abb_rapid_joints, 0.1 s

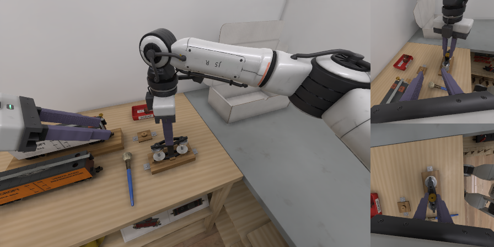R joints 97 5 -86 77 -84 96 160, 465 32 116, 0 0 -100, -100 -4 0, 23. L joints 35 83 -18 132 -80 56 -3, 433 205 197, 50 -58 -64, -75 -66 1, 56. Torso joints 296. Base. Camera 154 -4 452, 75 -4 -67, -5 -100 0
T_ROB_R: MoveAbsJ [97.1,4.9,-85.7,77.3,-84.2,96.2,160.4], vmax, fine, tool0;
T_ROB_R: g_MoveTo 22.9;
T_ROB_L: MoveAbsJ [34.8,83.3,-18.1,132.1,-80.1,56.1,-2.7], vmax, fine, tool0;
T_ROB_L: g_MoveTo 56.3;
Set_torso [296.1];
Set_base [0.0,0.0,0.0];

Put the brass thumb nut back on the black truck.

T_ROB_R: MoveAbsJ [97.2,4.9,-85.9,77.3,-84.1,96.1,165.2], vmax, fine, tool0;
T_ROB_R: g_MoveTo 34.9;
